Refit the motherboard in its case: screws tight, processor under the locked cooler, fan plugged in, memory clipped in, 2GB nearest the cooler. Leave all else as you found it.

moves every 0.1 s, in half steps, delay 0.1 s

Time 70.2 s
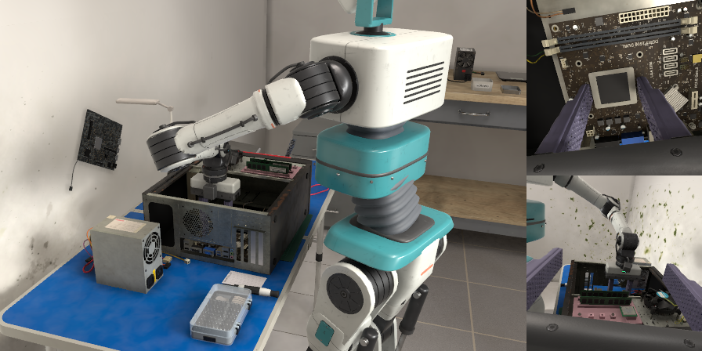C522 R526596647451500413413500549128e608559663 L468675571500600500594500467058e452587501

L528450523
L527460525
L523474520
L512486513
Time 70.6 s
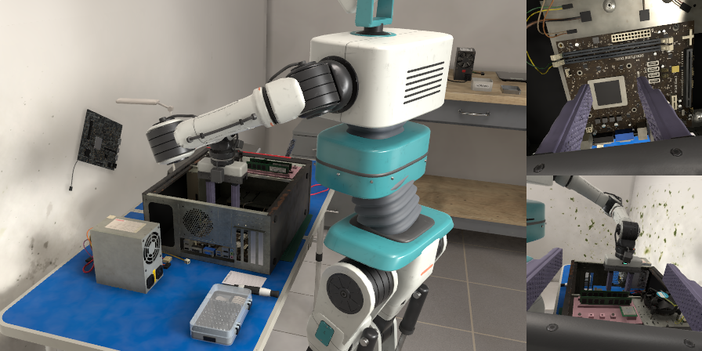C522 R527596647451500413413500549128e608559663 L473666575500600499594500467058e451585504

L504496505
hold
hold
L502468501
L506432505502500499500
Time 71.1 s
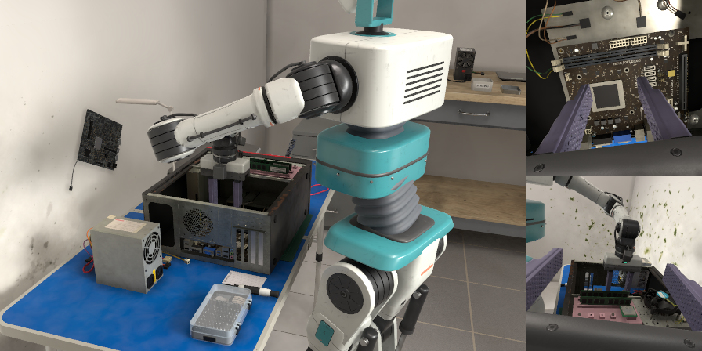C522 R527596647451500413413500549128e608559663 L474665576500600499594500467058e452584506

L507402510
L508388512
L510382518
L517388528
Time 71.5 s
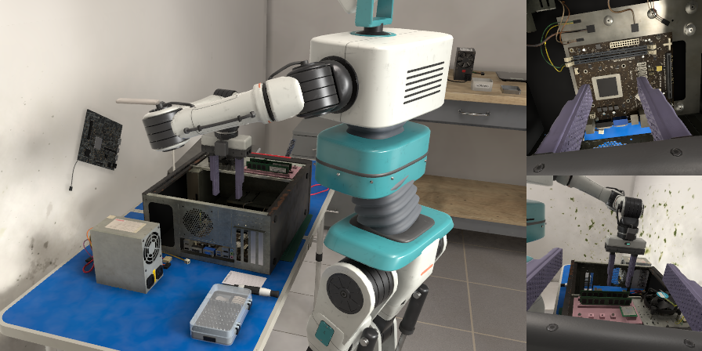C522 R527596647451500413413500549128e608559663 L475645578500600501594500467058e449577507

L529416556
L541450586
L548478604
L552494610
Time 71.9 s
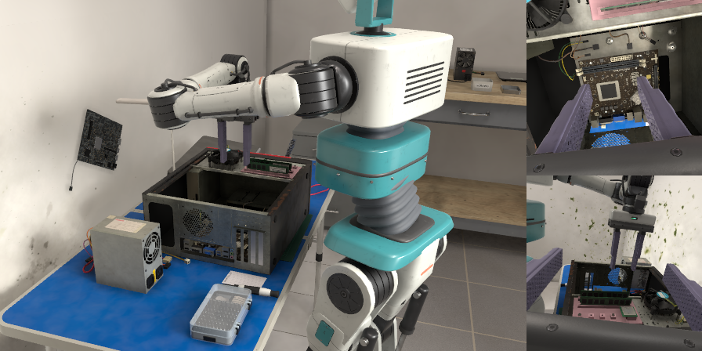C522 R527596647451500413413500549128e608559663 L481626590501600500594500467058e451569522

L552500610
L550504608
L540518590
L529532567
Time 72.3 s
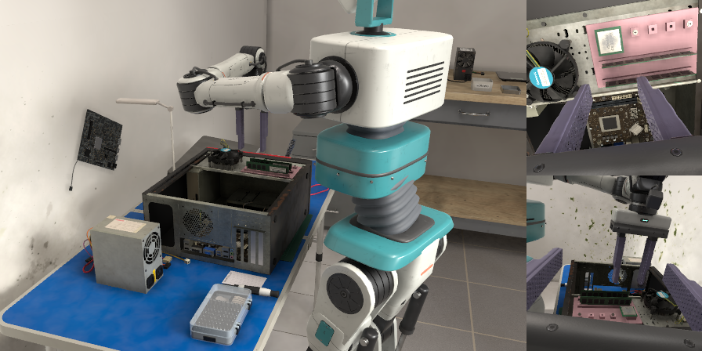C522 R527596647451500413413500549128e608559663 L493626614501600499594499467058e464567546

L515540535
L503540511
L498526501
hold
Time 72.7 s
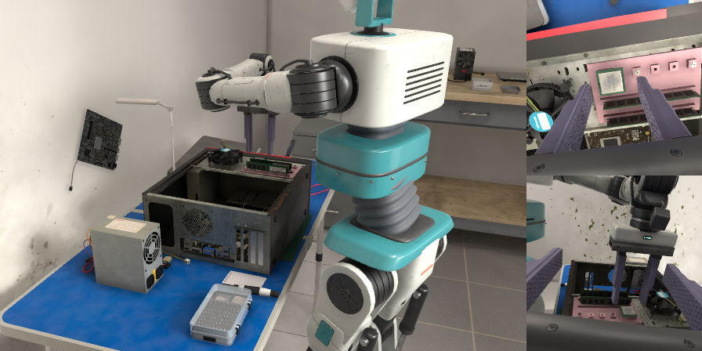C522 R527596647451500413413500549128e608559663 L497633623501600499594499467058e471569553

L498502501
hold
L498502501500500500477
L496504499501500502500
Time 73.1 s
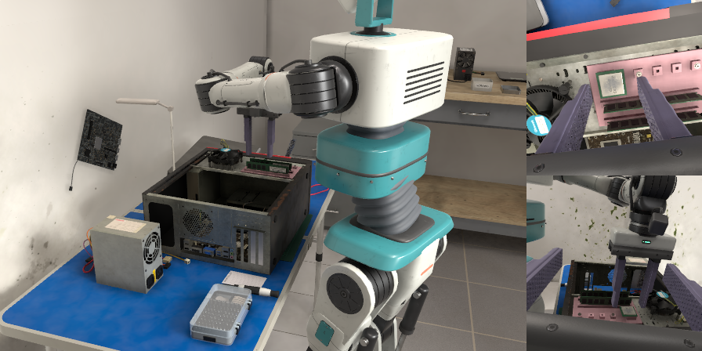C522 R527596647451500413413500549128e608559663 L497634623501600500594500467058e471570552

L493506498
L493504498
hold
hold
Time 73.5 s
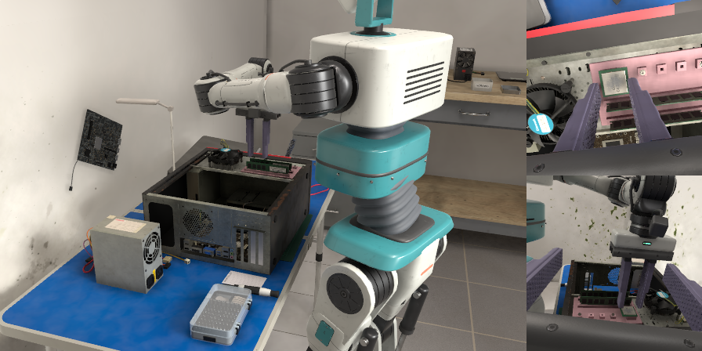C522 R527596647451500413413500549128e608559663 L495635623500600500594500467035e470570552

L502500499
hold
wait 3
L500506500
L500512500
